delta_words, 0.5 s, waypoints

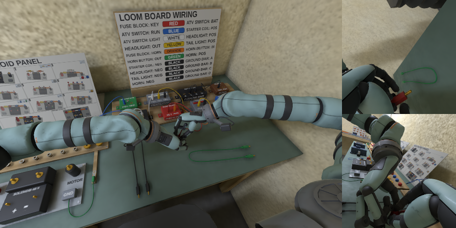R 38 408 264, -38 84 -38, -89 -23 40, 1, tips 13 30 105, 13 49 105, 5 38 53. L 37 429 263, 39 71 59, -83 0 56, 13, tips 14 -22 91, 14 -59 91, 6 -37 60. Base. Head -16 43. Camera 545, 2 74 67, 100 -2 0

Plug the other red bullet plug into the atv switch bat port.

R left 4 up 15 away 8 tipaway 2 cw 1 tipright 2 close 1t501513496i502487495m500500500 L left 12 up 2 near 11 close 1t500500500i500501500m500500502 B500500500 E499500
